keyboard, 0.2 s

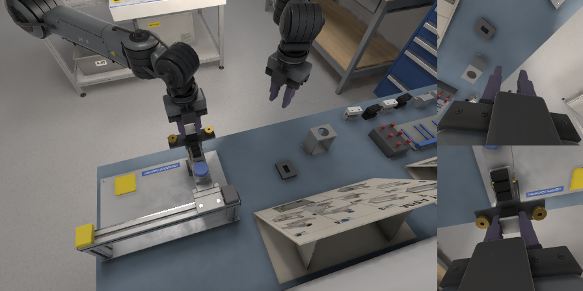R -87 497 400, 0 100 0, -96 0 -28, 32. L 162 454 475, 0 100 0, -72 0 69, 31. Base. Camera 1500, -1 82 57, 100 2 0

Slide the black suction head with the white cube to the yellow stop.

R> a13 r1 s4 x10
